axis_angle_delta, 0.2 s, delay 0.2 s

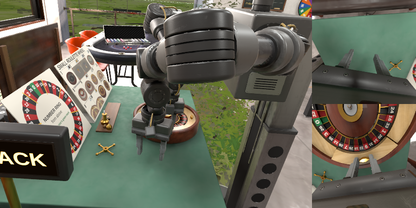R 342 88 74, 1 0 -100, -100 -2 0, 31. L 398 321 117, 0 0 -100, 96 -26 0, 60. Base. Camera 387 861 557, 1 -89 -45, -100 -4 6

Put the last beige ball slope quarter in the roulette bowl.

right position: 0.0 0.0 -0.6; gripper: 0.0
left position: 0.0 0.0 0.0
base: 0.0 0.0 0.0
